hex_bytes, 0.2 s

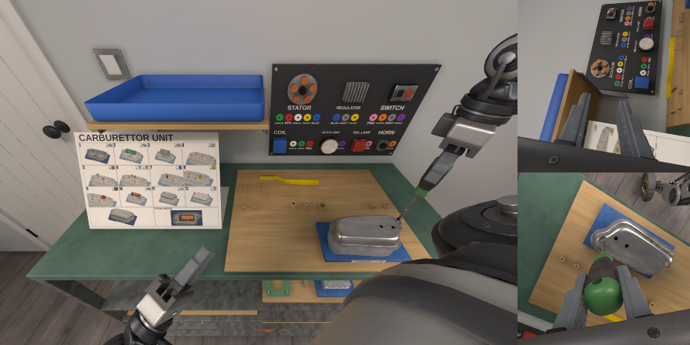R 372 251 301, -1 100 -1, -73 -1 -68, 32. L -111 383 189, 60 -30 74, 0 93 38, 30. Base. Head -33 40. Camera 524, 0 64 77, 100 0 0

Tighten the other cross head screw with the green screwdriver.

8018027818057FB7A3CBE800800800800800800BAB800800800800800
